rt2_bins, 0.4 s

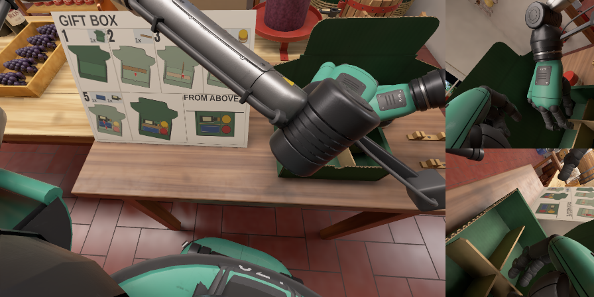R 482 -152 63, 24 19 -95, -37 92 9, 14, tips 14 32 124, 26 61 125, 4 61 125, -10 41 58, -22 41 52. L 403 -80 183, 39 -2 -92, -83 41 -37, 36, tips 15 -12 125, 16 -82 126, 7 -44 75, -10 -40 66, -22 -39 60. Base. Head 17 51. Camera 131 22 463, 48 19 -86, 29 -95 -4

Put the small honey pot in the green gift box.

0 111 82 169 119 154 93 210 128 128 128 127 128 128 129 128 128 128 128 129 127 127 130 142 157 193 116 142 133 160 128 128 128 128 128 128 128 128 128 128 128 128 128 128 128 128 128 128 128 128
